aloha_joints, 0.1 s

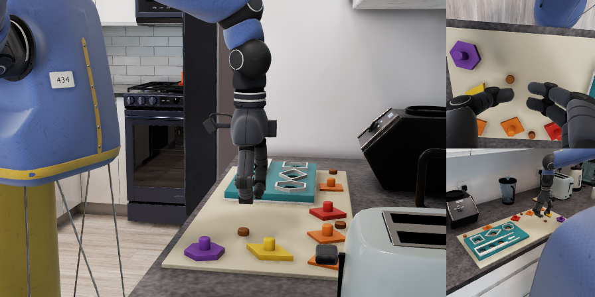R joints 120 34 -123 109 -67 18 54, 740 -184 70, 1 1 -100, -31 95 1, 22, tips 0 -23 159, 15 21 160, -15 21 160. Torso joints 654. Camera 1178 -1111 370, -46 87 -19, 88 47 0
[2.093, 0.588, -2.148, 1.905, -1.169, 0.311, 0.941, 0.14, 0.000, -0.023, 0.159, 0.015, 0.021, 0.160, -0.015, 0.021, 0.160, 0.654]

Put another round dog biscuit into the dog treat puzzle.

[2.085, 0.620, -2.174, 1.904, -1.165, 0.289, 0.904, 0.14, 0.000, -0.023, 0.159, 0.015, 0.021, 0.160, -0.015, 0.022, 0.160, 0.655]
